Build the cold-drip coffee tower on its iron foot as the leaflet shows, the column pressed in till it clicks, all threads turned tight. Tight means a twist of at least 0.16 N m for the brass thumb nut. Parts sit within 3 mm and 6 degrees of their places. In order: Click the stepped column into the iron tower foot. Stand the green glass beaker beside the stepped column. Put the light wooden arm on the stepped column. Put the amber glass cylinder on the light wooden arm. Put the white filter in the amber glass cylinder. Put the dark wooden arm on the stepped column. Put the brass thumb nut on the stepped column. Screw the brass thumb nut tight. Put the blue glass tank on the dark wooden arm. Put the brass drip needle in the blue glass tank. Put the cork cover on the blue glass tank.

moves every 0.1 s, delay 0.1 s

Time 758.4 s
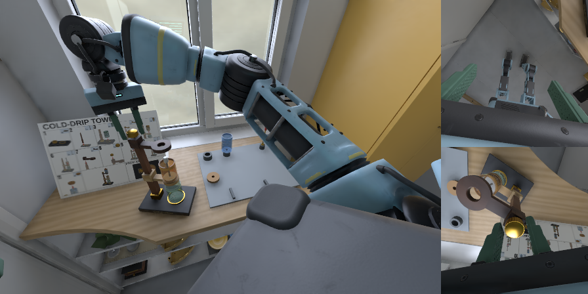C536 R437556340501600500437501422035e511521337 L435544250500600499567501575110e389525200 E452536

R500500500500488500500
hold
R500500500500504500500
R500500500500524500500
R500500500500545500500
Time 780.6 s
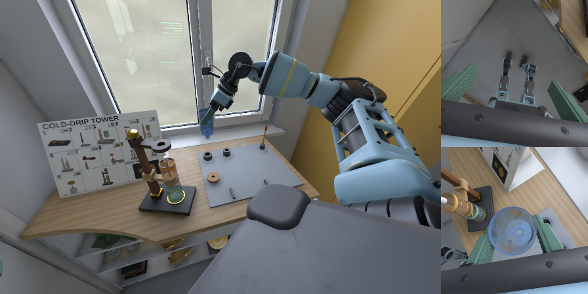C536 R479557372444583501502501600055e581532344 L436544250500600499567501575110e389525200 E452536

R472461461500494501500
R471462461500494501500
R470467459500494500500
R469475457500494500500
R469485457500494500500
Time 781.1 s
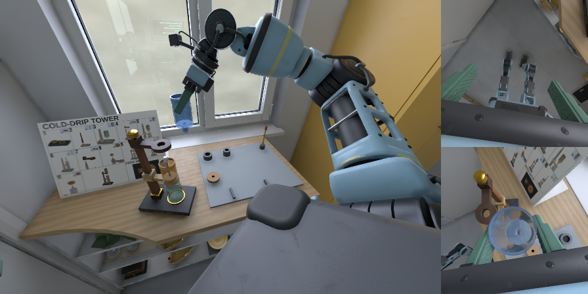C536 R464540352444582495492500600055e567521345 L436544250500600499567501575110e389525200 E452536

R471494460500495500500
R478500470500496501500
R486502481499497501500
R494502490
hold
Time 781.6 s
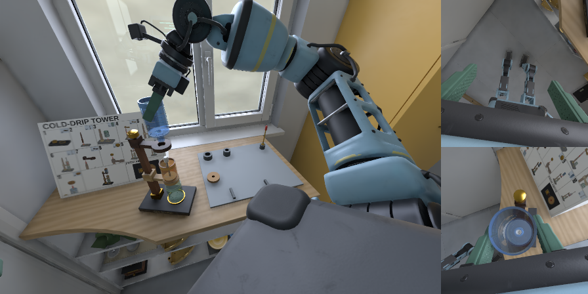C536 R454540337444582491485501599055e559517346 L436544250500600499567501575110e389525200 E452536

hold
R500503501
R500507502501500501500
R500509501
R500509500
